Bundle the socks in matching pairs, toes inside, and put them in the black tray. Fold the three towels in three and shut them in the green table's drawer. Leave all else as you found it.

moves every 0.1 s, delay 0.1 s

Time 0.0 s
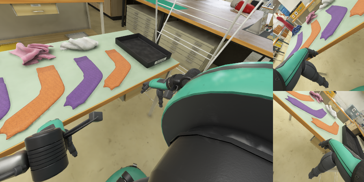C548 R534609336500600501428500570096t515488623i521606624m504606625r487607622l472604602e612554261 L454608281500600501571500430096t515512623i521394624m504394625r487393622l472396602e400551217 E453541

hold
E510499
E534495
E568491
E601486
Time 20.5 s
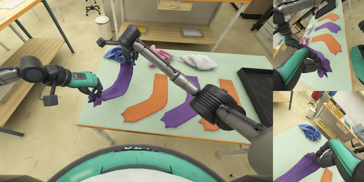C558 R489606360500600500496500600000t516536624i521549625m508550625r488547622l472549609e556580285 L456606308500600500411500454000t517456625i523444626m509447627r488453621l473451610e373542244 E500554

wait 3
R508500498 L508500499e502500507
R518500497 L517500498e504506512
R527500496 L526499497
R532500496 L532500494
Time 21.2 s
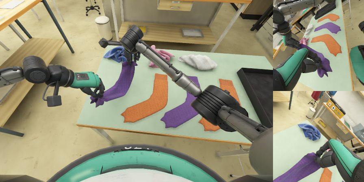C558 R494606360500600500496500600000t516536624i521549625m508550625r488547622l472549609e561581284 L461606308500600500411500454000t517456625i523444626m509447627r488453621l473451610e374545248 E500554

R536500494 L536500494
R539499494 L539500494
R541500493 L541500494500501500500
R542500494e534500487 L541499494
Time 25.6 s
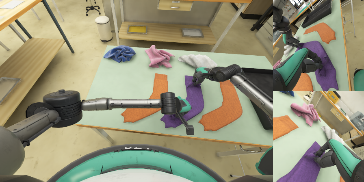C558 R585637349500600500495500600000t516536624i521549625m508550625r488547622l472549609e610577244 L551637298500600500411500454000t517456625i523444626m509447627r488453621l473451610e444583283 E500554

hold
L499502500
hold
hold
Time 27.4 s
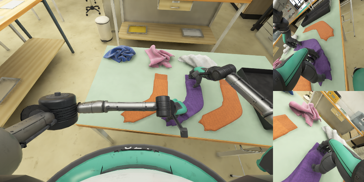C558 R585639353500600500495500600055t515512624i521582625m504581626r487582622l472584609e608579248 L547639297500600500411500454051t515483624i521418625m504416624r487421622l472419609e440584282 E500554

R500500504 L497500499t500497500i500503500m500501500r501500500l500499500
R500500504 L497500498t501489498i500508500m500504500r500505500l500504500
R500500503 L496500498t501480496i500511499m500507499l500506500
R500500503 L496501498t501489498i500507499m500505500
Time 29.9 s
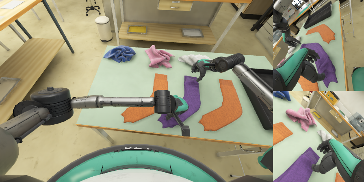C558 R588627355500600500495500600054t515512624i521581626m504581626r487582622l472584609e611575249 L544629295501600500411501454054t515488624i521419625m504419625r487419622l472416609e436581284 E500554

R521490495 L492508499501498498500
R525488494 L492510499501498498500
R528486494 L493511500502497497500
R529486494 L495512499
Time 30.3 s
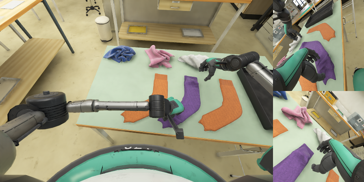C558 R598623353500600500495500600054t515512624i521581626m504581626r487582622l472584609e615570246 L541633295504600502413505451054t515488624i521419625m504419625r487418622l472416609e432583282 E500554

R529486494 L497513499501498498500
R527487494 L499513499
R524488495 L499512500
R520490495 L500509500
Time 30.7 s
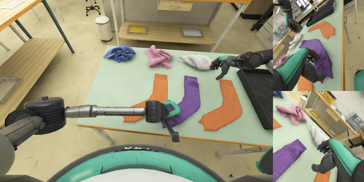C558 R609617351500600500495500600054t515512624i521581626m504581625r487582622l472584609e619564243 L540638295506600503414507449054t515488624i521419625m504419625r487418622l472416609e431585279 E500554

R515492496 L500507500
R508496498 L500504500
hold
hold
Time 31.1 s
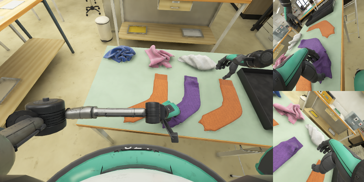C558 R613615350500600500495500600054t515512624i521581626m504581625r487582622l472584609e621562242 L541640295506600503414507449054t515488624i521419625m504419625r487418622l472416609e431586279 E500554

hold
L500502501t500495500i500505500m500505500r500505500l500504500
R500499500 L502502501
L502502502i500505500r500505500l500504500
L502502502t501495500i500505500m500504500r500506500l500504500
L502502502i500505500m500504500r500506500l500504500
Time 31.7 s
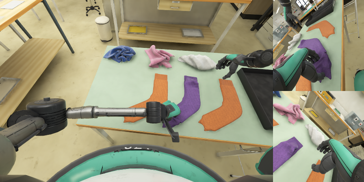C558 R613615350500600500495500600054t515512624i521581626m504581625r487582622l472584609e621562242 L541640296506600503414506449046t515485624i521424625m504424625r487424622l472421609e432586279 E500554

L503502502t500496500i500505500m500504500r500506500l500504500
L503502502t500496500i500505500m500504500r500506500l500504500
L502501502500500501500t500496500i500505500m500504500r500506500l500504500
L502501502t500496500i500505500m500504500r500506500l500504500
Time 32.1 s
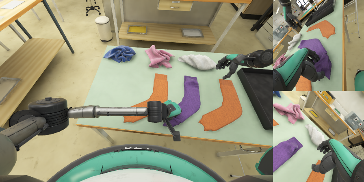C558 R613615350500600500495500600054t515512624i521581626m504581625r487582622l472584609e621562242 L543640296506600503414506449037t515481624i521430625m504429625r487432622l472426609e434585279 E500554

L502501502t500496500i500505500m500504500r500506500l500505500
L502501502t500496500i500505500m500504501r500506500l500505500
L502501502t500496500i500505500m500504501r500506500l500505500
L502501502t500496500i500506500m500504500r500506499l500506500
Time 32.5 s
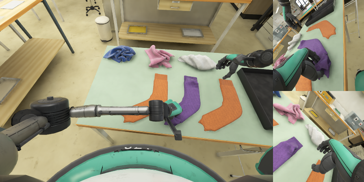C558 R613615350500600500495500600054t515512624i521581626m504581626r487582622l472584609e621562242 L544640297505600503414506449027t515477624i521435626m504434625r487439622l472432609e435585280 E500554

L502501501t500495500i500506500m500505500r500506499l500506500
L502501501t500495500i500506500m500505500r500506500l500506500
L502501502t500495500i500507499m500505500r500505500l501506500
R500500500 L502502502499500501500t500495500i500507499m500505500r500505500l501506500
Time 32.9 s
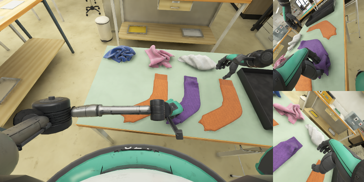C558 R613615350500600500495500600054t515512624i521581626m504581625r487582622l472584609e621562241 L545640298505600503414506449016t515471624i521441626m504440625r487447622l472439610e436585280 E500554

L502502501t500495500i500506500m500505500r500506500l500506500
L502501501t500495500i500505500m500504500l500506500
L502501501t500494500i500505499m500504500l500506500
Lt500494500i500506499m500505500l500505500
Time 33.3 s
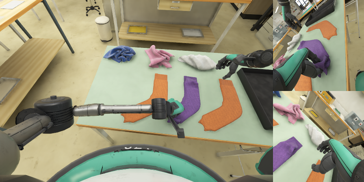C558 R613615350500600500495500600054t515512624i521581626m504581625r487582622l472584609e621562242 L546640298505600502414505449005t515467625i521448626m504446625r487453622l472447610e437585280 E500554

Lt501493500
Lt501495499m500505500
Lt501488497i499505499m500502499
Lt503472489i498513494m500507496
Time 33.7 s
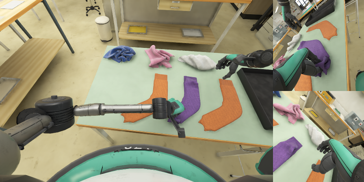C558 R613615350500600500495500600054t515512624i521581626m504581625r487582622l472584609e621562242 L546639298505600503414505449001t514466626i521450626m504450626r487453622l472451610e438585280 E500554

L499502500t505459480i498521490m501510494
Lt507456476i498523488m501512494
hold
Li498524488
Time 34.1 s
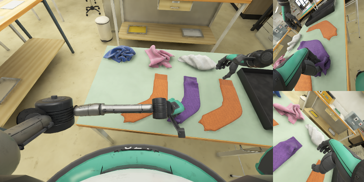C558 R613615350500600500495500600054t515512624i521581626m504581625r487582622l472584609e621562242 L546639298505600502414505449000t514462625i522449626m501450625r487453622l472451610e438585280 E500554

hold
Lt507457477m504512494
Li497525487
R499500500 Lt507457476
R498500501 L497502501 B500498500
R497500501 L496502501e497497503 B500497500
R496500501 L495502501 B500496500
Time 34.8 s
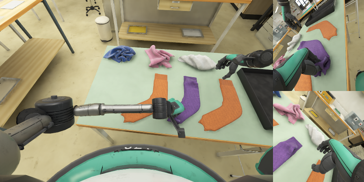C558 R613615350500600500495500600054t515512624i521581626m504581625r487582622l472584609e621562242 L546639299505600502414505449000t514462625i521449626m501450626r487453622l472451610e438585281 E500554

R495501501 L494502501 B500495499
R493500501 L492502501 B499493499
R493500501 L492502502 B499493500
R492500501 L491502501 B499492500
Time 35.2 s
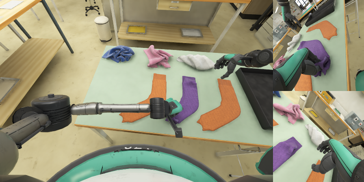C558 R610615350500600500495500600054t515512624i521581626m504581625r487582622l472584609e621563242 L543639299505600503414505449000t514462625i521449626m501450626r487453622l472451610e435584281 E500554

R490500501 L490502501 B499491499
R489500502 L488502502 B499489499
R488500502 L488502502 B499488499
R487500502 L487502502500499501500 B499487499
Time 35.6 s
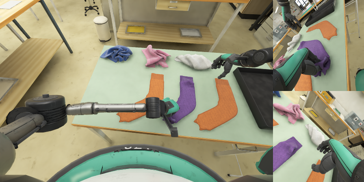C558 R606615351500600500495500600054t515512624i521581626m504581625r487582622l472584609e620564243 L539639299505600503414505449000t514462625i521449626m501450626r487453622l472451610e431583281 E500554

R487500502 L486502501 B499487499
R486500502 L485502501 B499487499
R485500502 L484502502 B499486499
R484499502 L483502502 B499485499
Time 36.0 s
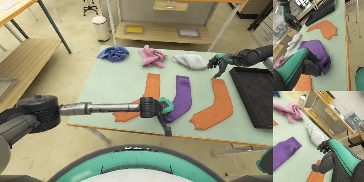C558 R600615351500600500495500600054t515512624i521581626m504581625r487582622l472584609e619566244 L534639300504600503414505449000t514462625i521449626m501450626r487453622l472451610e426583280 E500554

R483499503500499500500 L483502502 B498484499
R483501503 L483502502 B498483499
R483500502 L482502501 B498483499
R483500502 L482502502 B499483499
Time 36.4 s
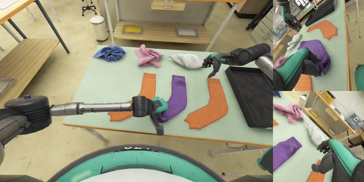C558 R593615353500600500495500600054t515512624i521581626m504581626r487582622l472584609e617569247 L527639301504600503414505449000t514462625i521449626m501450626r487453622l472451610e419581278 E500554

R481500502 L482502502499499500500 B498483499
R481500503 L481502502e484493497 B498482498
R482500503 L481501501e483492497 B498482498
R482500502 L481502501e484492496 B499482499
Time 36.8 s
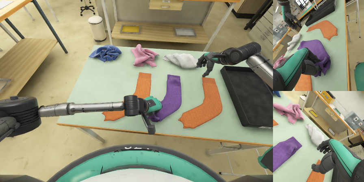C558 R586615354500600500494500600054t515512624i521581626m504581626r487582622l472584609e615571249 L519639302504600503415505448000t514462625i521449626m501450626r487453622l472451610e413579277 E500554

R482500503 L482502502 B499482499
R481499503500499500500 L481501502 B498482499
R482500502 L481502502 B498482499
R482499502 L482501501 B498483499
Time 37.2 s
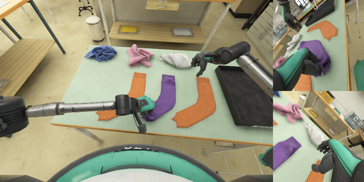C558 R578615354500600500494500600054t515512624i521581626m504581625r487582622l472584609e612574252 L512640302504600503415505448000t514462625i521449626m501450626r487453622l472451610e406576274 E500554

R482500502 L482501501500499500500 B499483498
R482500503 L482502502 B498483499
R483500503 L482502502m504513493 B499484499
R484500502 L484501502 B498485499
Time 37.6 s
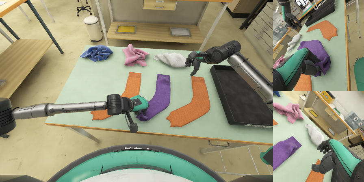C558 R571615356500600500494500600054t515512624i521581626m504581625r487582622l472584609e608577255 L505640303504600503415505447000t514462625i521449626m501450626r487453622l472451610e401573272 E500554

R484500502 L484501501 B499485499
R485500502 L484501501 B498485499
R486500502 L486501501 B499486499
R487500502 L487501501 B499487499
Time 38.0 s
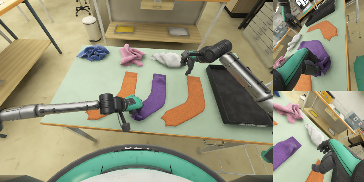C558 R564615356500600500494500600054t515512624i521581626m504581625r487582622l472584609e605579257 L498640304504600503415505447000t514462625i521449626m501450626r487453622l472451610e396570269 E500554

R488499501 L487501501 B499488499
R488500501500499500500 L488501501 B499489499
R489500501 L489501501 B499490499
R491500501 L490501501 B499491499
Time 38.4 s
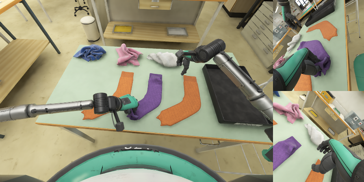C558 R559615357500600500493500600054t515512624i521581626m504581625r487582622l472584609e602580259 L493640304504600503415505447000t514462625i521449626m501450626r487453622l472451610e392568268 E500554

R492500501 L491501501 B499492499
R492499501 L492501500 B500493500
R493500501 L494501500 B499494500
R495500501 L495501501 B499495500
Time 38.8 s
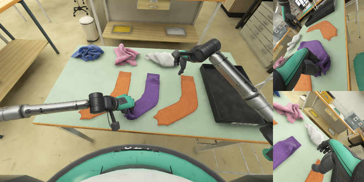C558 R556615357500600500493500600054t515512624i521581626m504581625r487582622l472584609e600581261 L490640305504600503415505447000t514462625i521449626m501450626r487453622l472451610e390566266 E500554

R496500500 L496501500500499500500 B500496500
R497499500 L497501500
B500499500
L499501500
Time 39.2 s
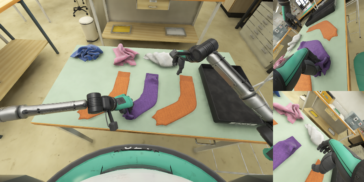C558 R554615358500600500493500600054t515512624i521581626m504581625r487582622l472584609e599581261 L489640305504600503416505447000t514462625i521449626m501450626r487453622l472451610e389566265 E500554

hold
hold
hold
L500496500499500501500
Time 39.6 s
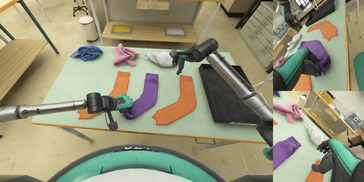C558 R554615358500600500493500600054t515512624i521581626m504581626r487582622l472584609e599581261 L489640305504600503416505447000t514462625i521449626m501450626r487453622l472451610e389566265 E500554

L500492501498500502500
L501488502498500503500
L502486503497500505500
L505485505495500507500
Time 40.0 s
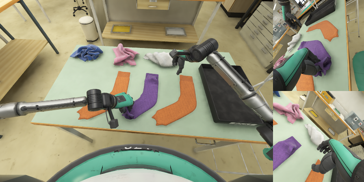C558 R554615358500600500493500600054t515512624i521581626m504581626r487582622l472584609e600581261 L489636305500600500415500447000t514462625i521449626m501450626r487453622l472451610e390564268 E500554

L509485506494500509500
L512487507494500510500
L514490508494500510500
L514494509493500510500
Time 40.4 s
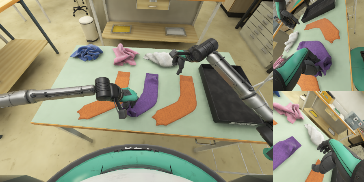C558 R554615358500600500493500600054t515512624i521581626m504581625r487582622l472584609e599581261 L492631308486599492417484447000t514462625i521449626m502450626r487453622l472451610e398564277 E500554

L513498509493500510500
L513501508494500510500
L514503509494500510500
L514504509494500510500
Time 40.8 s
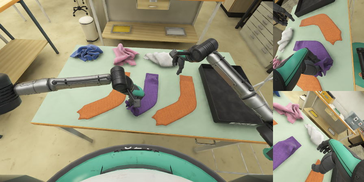C558 R554615358500600500493500600054t515512624i521581626m504581625r487582622l472584609e599581261 L497630310474595483420469449000t514462625i521449626m502450625r487453622l472451610e406564284 E500554

L513505508494500510500
L511507507494500509500
L510508506495500508500e527498512
L508508505496500507500
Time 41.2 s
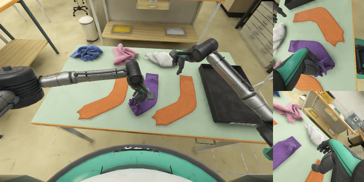C558 R554615357500600500493500600054t515512624i521581626m504581625r487582622l472584609e599581261 L502633313460588474426452453000t514462625i521449626m502450625r487453622l472451610e422564292 E500554

L506507503497500505500
L503504502
L501501500500501501500
hold
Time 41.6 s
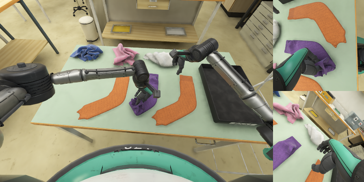C558 R554615357500600500493500600054t515512624i521581626m504581625r487582622l472584609e599581261 L503635314456585472428448455000t514462625i521449626m502450625r487453622l472451610e427564294 E500554

hold
hold
L501500501t507458477i497525487r500499500
L502500502t505469485i498516492m503506496r500494501l499495500
L502500502t502494496i500495500m502492499r499487501l498486501
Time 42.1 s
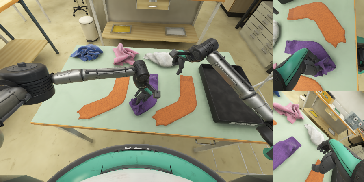C558 R554615357500600500493500600054t515512624i521581626m504581625r487582622l472584609e599581261 L504635315456585472428448455000t514462625i522449626m502450625r487453622l472451610e428564294 E500554

L502500501t501512499i499484500m501484500r500479500l500480500
L503499501t500516499i498482499m501487499r500484499
L503499501t500518501i498484499m501486501r501489499
L502500502t500507501i499494500m501493501l501496499
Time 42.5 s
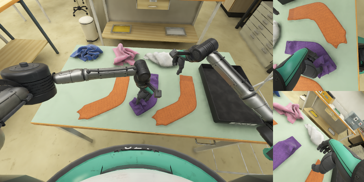C558 R554615357500600500493500600054t515512624i521581626m504581625r487582622l472584609e599581261 L505635315456585472428448455023t515472624i521433625m504436625r487433622l472431610e429564294 E500554

L502500502
L504498502
L506496503501499499500t500499500m500501500l500499500
L507494505
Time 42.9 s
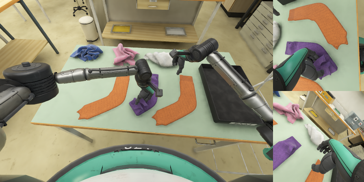C558 R554615357500600500493500600054t515512624i521581626m504581626r487582622l472584609e599581261 L506635316456585472428448455032t515476625i520430626m504430626r488430622l472429609e430564294 E500554

L509493506501500498500
L509490506501501498500
L508488505502500497500
L504487503503500495500
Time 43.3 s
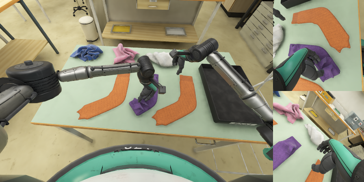C558 R554615357500600500493500600054t515512624i521581626m504581625r487582622l472584609e599581261 L510631318458587474426450454031t515476625i520430626m504431626r488430622l472428609e432563295 E500554

L501487500504500493500
L497486498505500492500
L495486496506500491500
L493486495506500491500
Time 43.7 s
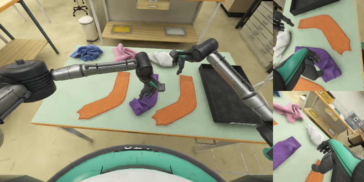C558 R554615357500600500493500600054t515512624i521581626m504581626r487582622l472584609e599581261 L510626319467592479422461451031t515476625i520430626m504431626r488430622l472428609e424562294 E500554

L492487495506500491500
L491489494505500492500
L491490494503500493500
L492492495502500495500
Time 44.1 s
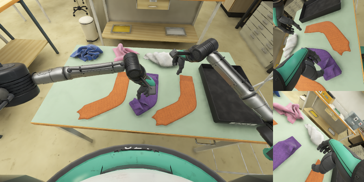C558 R554615357500600500493500600054t515512624i521581626m504581625r487582622l472584609e599581261 L507621317479597487418475449031t515476625i520430626m504431626r488430622l472428609e414562290 E500554

L494494496502500497500
L497497497
hold
hold
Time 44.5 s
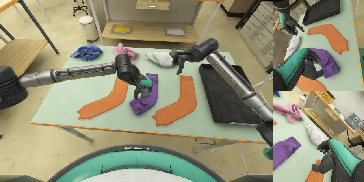C558 R554615357500600500493500600054t515512624i521581626m504581625r487582622l472584609e599581261 L505619316483598489417480448031t515476625i520430626m504431626r488430622l472428609e411562288 E500554

hold
L497500498501500497500t500505500i501496500m500495500r500495500l500495500
L494501496503500495500
L491503494504500493500
L490504493505500492500r500499500
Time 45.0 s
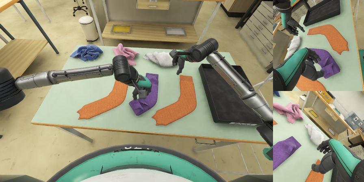C558 R554615357500600500493500600054t515512624i521581626m504581626r487582622l472584609e599581261 L504619315487599492416485448039t515480625i521427626m504427626r488425622l472424609e406562285 E500554

L489506493506500491500
L490508493507500490500
L490510493507500489500
L491510493506500489500
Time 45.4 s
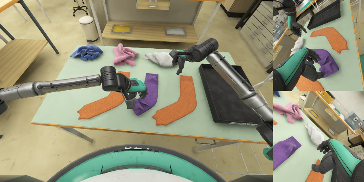C558 R554615357500600500493500600054t515512624i521581626m504581625r487582622l472584609e599581261 L500622312501600501415501447040t515481624i521426626m504426626r488425622l472423609e396564275 E500554

L492511495506500490500
L493512496507500490500
L495514497507500490500
L496515497505500491500
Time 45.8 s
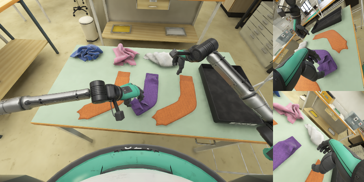C558 R554615357500600500493500600054t515512624i521581626m504581625r487582622l472584609e599581261 L498627311516598510417519448040t515481624i521426626m504426626r488425622l472423609e390567266 E500554

L498517498503500494500
L499518499
L500518500e504506499
L500516500e504505500
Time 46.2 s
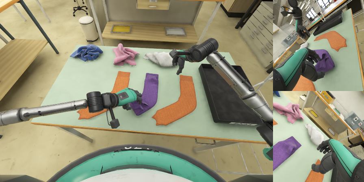C558 R554615357500600500493500600054t515512624i521581626m504581625r487582622l472584609e600581261 L497634310523596514418527449040t515481624i521426626m504426626r488425622l472423609e390570263 E500554

L500513500e503505500
L500510499
L500506499
L500503500
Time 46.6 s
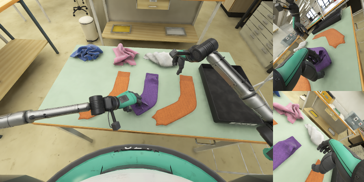C558 R554615357500600500493500600054t515512624i521581626m504581626r487582622l472584609e600581261 L497638310523596514418527449040t515481624i521426626m504426626r488425622l472423609e391571263 E500554

hold
hold
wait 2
L501503501t500495500i500506500m500506500r500505500l500505500
hold
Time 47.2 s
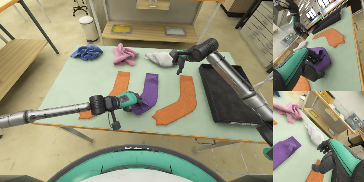C558 R554615358500600500493500600054t515512624i521581626m504581625r487582622l472584609e600581261 L498638310523596514418526449040t515481624i521426626m504426626r488425622l472423609e392571263 E500554

L502502502i500506500m500506500r500505500l500505500
L503502502t500496500i500506499m500506499r500505500l500505500
L503501503t500496500i500506499m500506499r500505500l500505500
L502501502t500496500i500505500m500506500r500505500l500505500
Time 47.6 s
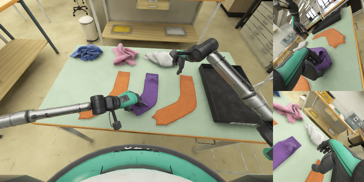C558 R554615357500600500493500600054t515512624i521581626m504581625r487582622l472584609e599581261 L499639311523596514418527449026t515475624i521434625m504434625r488432622l472431609e392572264 E500554

L502501502t500496500i500504500m500505500r500505500l500505500
L502501502t500496500i500504500m500505500r500505500l501505500
L502500502t500495500i500505500m500506500r500505500l501505500
L503500502t500495500m500505500r500505500l500505500
